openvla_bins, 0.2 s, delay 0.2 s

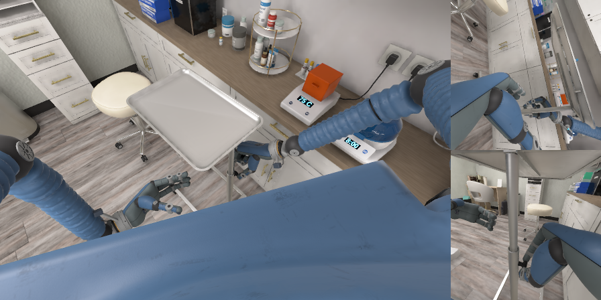R 53 105 969, -38 73 57, -72 -62 31, 8, tips 26 50 198, 29 96 199, 11 72 101, -18 68 90. L -180 167 804, 99 -13 -6, 3 56 -83, 154, tips 26 17 196, 37 -167 199, 7 -168 200, -22 -169 194. Head -16 56. Camera 1470, 0 -56 -83

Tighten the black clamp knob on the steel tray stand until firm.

128 128 128 128 129 128 0 129 128 127 128 128 128 128 128 128 128 129 127 128 128 128 128 128 128 255 128 128 128 128 128 128 128 128 128 128 128 128 128 128
